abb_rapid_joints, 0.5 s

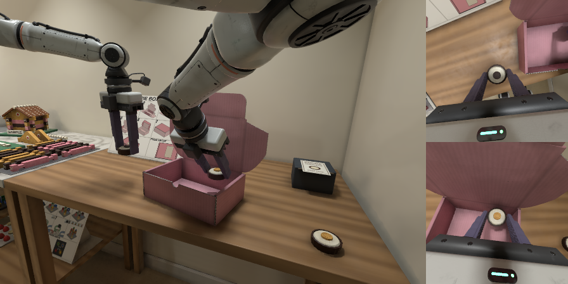R joints 101 23 -115 89 58 -56 82, 654 -101 83, 64 1 -76, 2 -100 0, 56. L joints 109 27 -112 78 106 -78 49, 557 161 122, 7 0 -100, 3 -100 0, 57. Torso joints 372. Base. Camera 181 -379 301, 83 51 -24, 53 -84 4
T_ROB_R: MoveAbsJ [100.9,22.8,-115.4,89.2,58.0,-55.7,81.6], vmax, fine, tool0;
T_ROB_R: g_MoveTo 56.5;
T_ROB_L: MoveAbsJ [108.8,26.8,-112.0,78.5,106.2,-78.3,48.9], vmax, fine, tool0;
T_ROB_L: g_MoveTo 56.8;
Set_torso [371.8];
Set_base [0.0,0.0,0.0];

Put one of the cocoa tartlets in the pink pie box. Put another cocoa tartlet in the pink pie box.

T_ROB_R: MoveAbsJ [96.0,21.1,-118.7,86.6,52.0,-52.0,86.4], vmax, fine, tool0;
T_ROB_R: g_MoveTo 53.2;
T_ROB_L: MoveAbsJ [109.2,26.9,-111.8,78.4,106.5,-78.9,48.7], vmax, fine, tool0;
T_ROB_L: g_MoveTo 53.1;
Set_torso [367.0];
Set_base [0.1,0.0,0.0];
